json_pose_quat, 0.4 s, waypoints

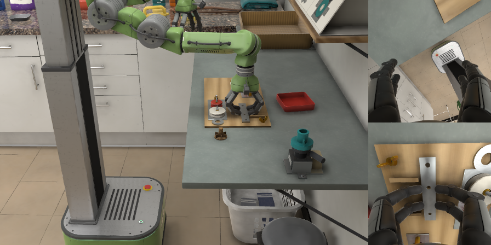R 574 -283 7, 0 0 -100, -100 -3 0, 21, tips 18 -20 130, 18 17 130, -18 17 130, -18 -19 130. L 362 145 167, 0 -2 -100, -52 -85 2, 126, tips 18 74 147, 18 -74 147, -18 -74 147, -18 74 147. Base. Camera 458 -1664 726, -6 88 -48, 100 5 -3
{"right": {"position": [0.574, -0.283, 0.007], "rotation": [0.000, 0.716, -0.698, 0.001], "gripper": 0.021, "thumb": [0.018, -0.020, 0.130], "index": [0.018, 0.017, 0.130], "middle": [-0.018, 0.017, 0.130], "ring": [-0.018, -0.019, 0.130]}, "left": {"position": [0.362, 0.145, 0.167], "rotation": [0.010, 0.962, -0.272, 0.005], "gripper": 0.126, "thumb": [0.018, 0.074, 0.147], "index": [0.018, -0.074, 0.147], "middle": [-0.018, -0.074, 0.147], "ring": [-0.018, 0.074, 0.147]}, "base": [0.000, 0.000, 0.000]}

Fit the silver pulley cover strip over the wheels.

{"right": {"position": [0.574, -0.282, 0.017], "rotation": [0.000, 0.717, -0.698, 0.000], "gripper": 0.006, "thumb": [0.018, -0.018, 0.129], "index": [0.018, 0.012, 0.128], "middle": [-0.018, 0.012, 0.128], "ring": [-0.018, -0.012, 0.128]}}
